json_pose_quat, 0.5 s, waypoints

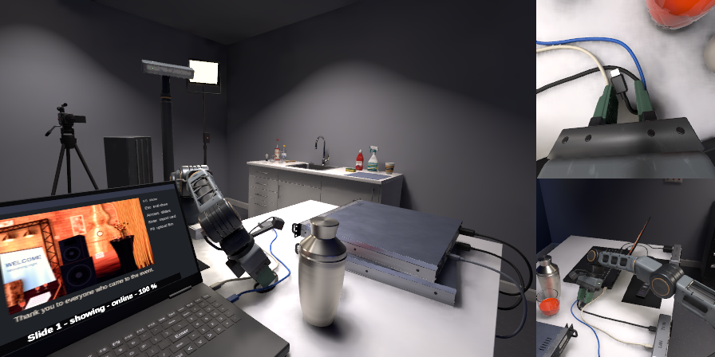R 399 -546 952, 50 26 -83, 50 -87 3, 29. Camera 383 -1117 1293, 4 98 -18, 100 -3 3
{"arm": {"position": [0.399, -0.546, 0.952], "rotation": [0.062, -0.922, -0.250, -0.288], "gripper": 0.029}}

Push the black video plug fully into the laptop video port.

{"arm": {"position": [0.403, -0.541, 0.951], "rotation": [0.065, -0.920, -0.261, -0.285]}}
